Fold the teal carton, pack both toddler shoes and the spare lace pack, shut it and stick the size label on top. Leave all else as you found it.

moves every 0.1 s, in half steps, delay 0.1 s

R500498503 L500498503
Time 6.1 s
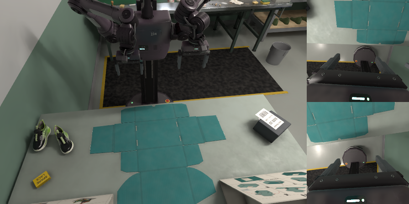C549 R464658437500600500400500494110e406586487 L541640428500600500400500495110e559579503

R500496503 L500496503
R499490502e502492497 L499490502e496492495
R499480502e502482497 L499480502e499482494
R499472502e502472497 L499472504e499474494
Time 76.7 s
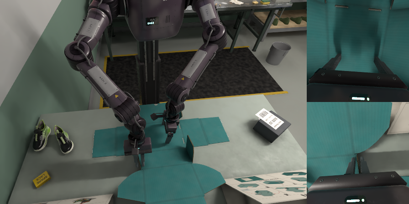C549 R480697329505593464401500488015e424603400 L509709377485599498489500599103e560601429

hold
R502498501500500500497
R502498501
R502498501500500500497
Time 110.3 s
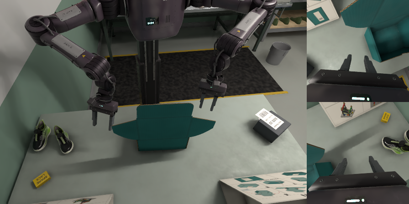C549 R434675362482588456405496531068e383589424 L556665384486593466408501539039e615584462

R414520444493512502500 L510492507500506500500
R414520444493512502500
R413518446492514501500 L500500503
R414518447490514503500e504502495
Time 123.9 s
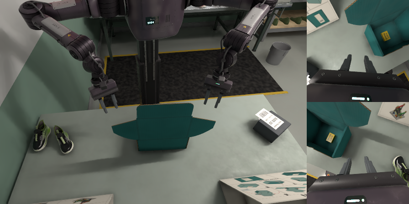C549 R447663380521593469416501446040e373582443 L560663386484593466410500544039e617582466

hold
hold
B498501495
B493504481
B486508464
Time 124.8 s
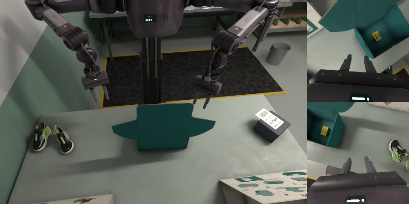C549 R432663397516593466409501459040e367582471 L545663387479593469418500557039e613582457

B490506474
hold
hold
hold
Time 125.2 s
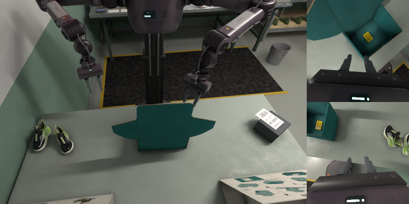C549 R424663409513593465406501467040e367582486 L536663388476593471423500564039e610582452

hold
hold
hold
hold
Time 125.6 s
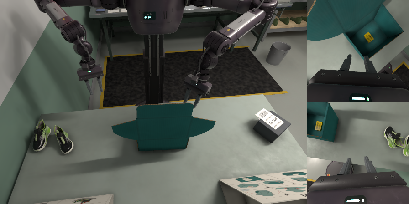C549 R424663408513593465406501467040e366582486 L536663387476593471423500564039e610582452

hold
hold
hold
R483502492500496500509 L518498503500496500500
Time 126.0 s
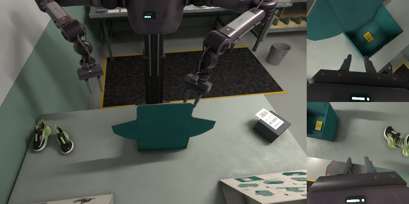C549 R424663408513593465406501467040e366582486 L536663387476593471423500564039e610582452

R463506479500492500515 L537498501500490500500
R444512465502490501500 L557498498500486500500
R428516455502486501521 L571498496500482500500
R422518451502484501500 L572498495500480500500
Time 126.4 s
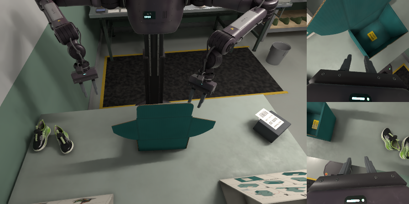C549 R416665403514593467407501462047e366582486 L543663387478593470419500558039e613582456

R420518449500484503506 L569500495500482500500
R422518451500484503500 L551500499500486500500
R422518451502484501505 L532498501500490500500
R420518449502486501500 L514498501
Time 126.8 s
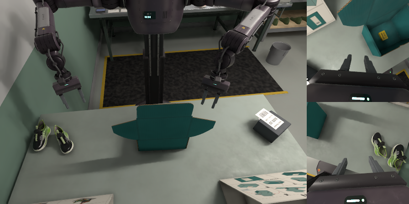C549 R399669391517594470413500450067e367583481 L558663386483593467412500547039e618582463

R421518452500486503500
R422516453500484503500e522502439
R430514457502486501500e528500431
R447508467500490503500 Le499494494
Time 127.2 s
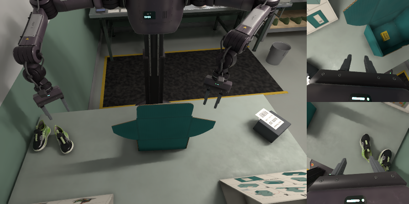C549 R381674380520594474420501440072e371584469 L559663386483593467411500545039e619582464

R468504483500494503503
R485500493
hold
hold
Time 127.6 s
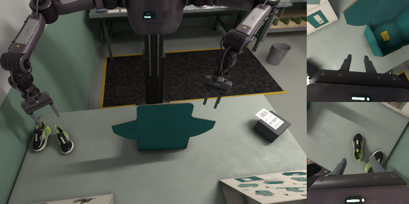C549 R373675374521595476424501436072e374584461 L559663386483593467411500545039e618581464

hold
hold
hold
hold
hold
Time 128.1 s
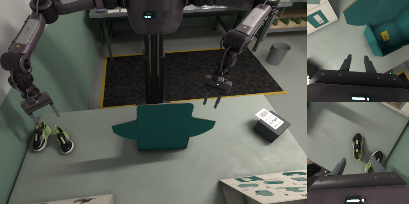C549 R373675374521595475423500436075e374584461 L559663386483593467411500545039e618582464

R503498502
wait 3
R509512494502502501500
R517528485503504502500
R525546477505506504500
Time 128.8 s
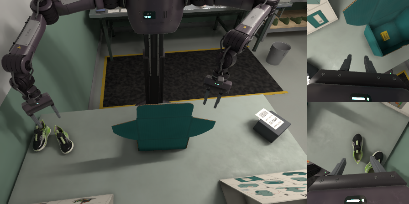C549 R374678373520595476423500437075e375585460 L559663386483593467411500545039e618582464

R529556472505508506497
R524558475505506506500
R515554484502504504500
R509550494
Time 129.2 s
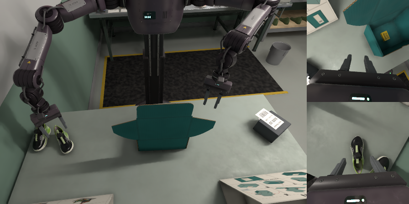C549 R379690366516597479420500440075e382590450 L559663385483593467411500545039e618582464

R504544501
R503532502500500500496
R503518502
R502506501
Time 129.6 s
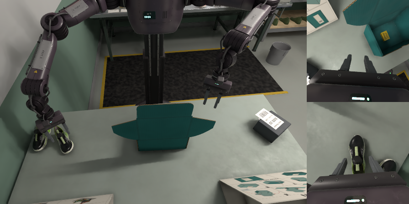C549 R380700366515597479419500441068e387596446 L559663386483593467411500545039e619581464

R500500503
hold
R502496504500500500460
R502496504500500500460
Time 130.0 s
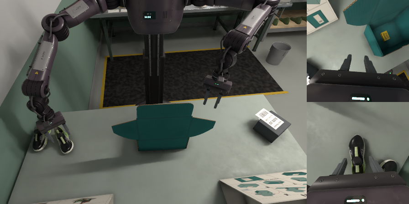C549 R380700366515597479419500441061e387597445 L559663386483593467411500545039e619581464

R503498502500500500460
R503498502500500500460
hold
hold
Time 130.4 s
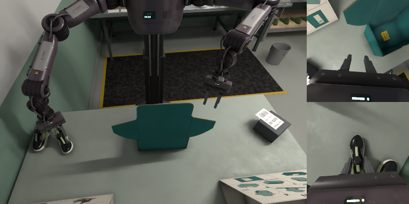C549 R380700366515597479419500441033e387597445 L559663386483593467411500545039e619581464

hold
hold
R500482503498500499500
R500462503496500499500
R502434504496500499500
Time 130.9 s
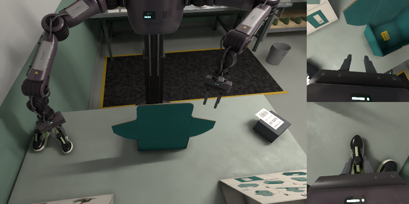C549 R380699365516596479419500441032e387596446 L559663386483593467411500545039e619582464

R504412505495500496500
R510406507495502496500
R522412507495502496500e478462526
R541430509495504496500
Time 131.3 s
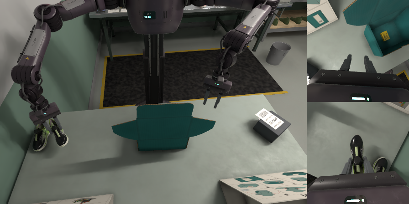C549 R380682366517595475419499441032e379588453 L559663386483593467411500545039e619581464

R559450512497508498500
R581468516500512497500
R594480519501514498500
R601488519500514500500
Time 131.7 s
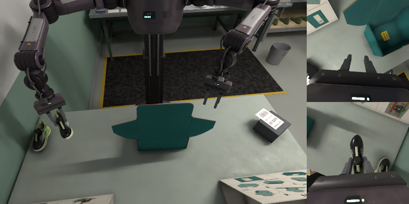C549 R393671368517594472416500446032e375584460 L559663386483593467411500545039e619581464

R603490521500514500500
R603490521500514500500
R603490521500514500500e515500474
R603490521500514500500e520494465
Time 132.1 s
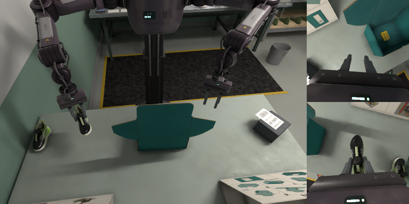C549 R415669372514594470410499456032e375585459 L559663386483593467411500545039e618581464

R603490521501514498500
R601490519501514498500
R602492515500514500500
R603496513500512500500
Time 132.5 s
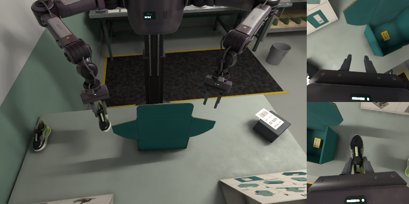C549 R438667376511595469406500467032e381584451 L559663386483593467411500545039e619582464

R604496512498510499500e563502437
R603496511500510500500 L500498503
R601496509500510500500
R601496509500510500500
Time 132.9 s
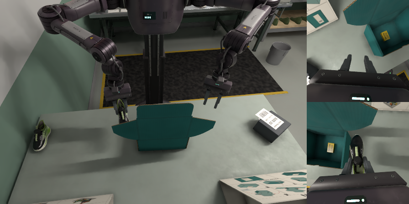C549 R461666379508595468403499475032e393585437 L560663386483593467411500545039e619582464

R601496509498510499500
R601496509498512499500e595504454
R601498509500512500500e604500459
R601498509500510500500e601500466
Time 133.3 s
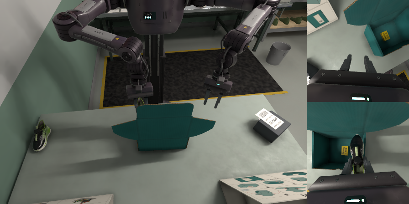C549 R484666380505594467401500483032e412587426 L560663386483593467411500545039e619581464

R601496509500508500500e607500476
R598494510498510499500e606484483
R588496510498510499500e602480492
R564496506500506500500
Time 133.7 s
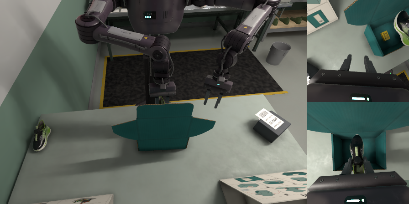C549 R507666382502594467400499491032e436585421 L560663386483593467411500545039e619582464

R539496505
R515498504500502497500
hold
R496498502
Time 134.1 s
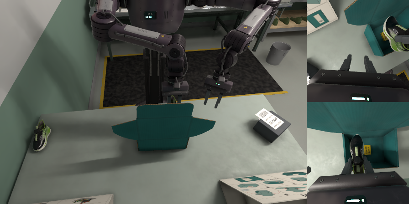C549 R518665382501594467400499495032e447584421 L560663386483593467411500545039e618582464

hold
hold
hold
R495498504
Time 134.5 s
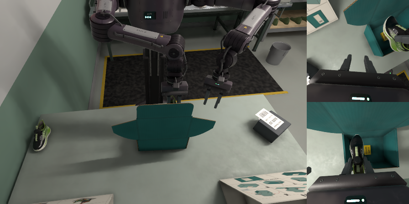C549 R518666382502594467400500495032e447584421 L560663386483593467411500545039e619582464

R493498502
hold
hold
hold
